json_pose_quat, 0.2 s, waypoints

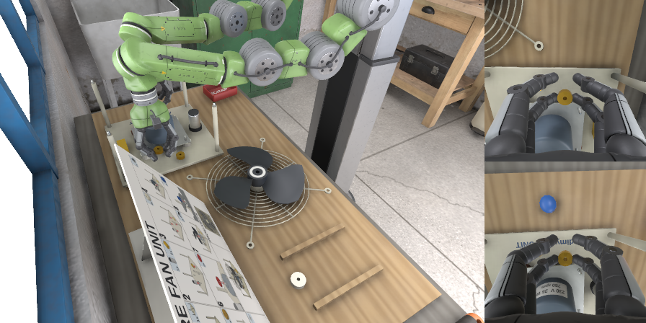R 632 -49 77, -5 -18 -98, -99 -10 6, 21, tips 18 -18 146, 18 19 147, -18 18 146, -18 -19 147. L 664 204 76, -1 16 -99, 99 10 0, 21, tips 18 19 147, 18 -18 146, -18 -18 146, -18 18 147. Base. Camera 672 859 630, -26 -67 -69, -94 35 1
{"right": {"position": [0.632, -0.049, 0.077], "rotation": [0.082, 0.741, -0.666, 0.042], "gripper": 0.021, "thumb": [0.018, -0.018, 0.146], "index": [0.018, 0.019, 0.147], "middle": [-0.018, 0.018, 0.146], "ring": [-0.018, -0.019, 0.147]}, "left": {"position": [0.664, 0.204, 0.076], "rotation": [0.058, -0.667, -0.741, -0.055], "gripper": 0.021, "thumb": [0.018, 0.019, 0.147], "index": [0.018, -0.018, 0.146], "middle": [-0.018, -0.018, 0.146], "ring": [-0.018, 0.018, 0.147]}, "base": [0.000, 0.000, 0.000]}

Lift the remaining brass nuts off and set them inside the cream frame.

{"right": {"position": [0.637, -0.055, 0.057], "rotation": [0.079, 0.746, -0.660, 0.043], "gripper": 0.020, "middle": [-0.018, 0.014, 0.145], "ring": [-0.018, -0.014, 0.146]}, "left": {"position": [0.659, 0.210, 0.055], "rotation": [0.064, -0.662, -0.745, -0.053], "middle": [-0.018, -0.011, 0.144], "ring": [-0.018, 0.012, 0.144]}}
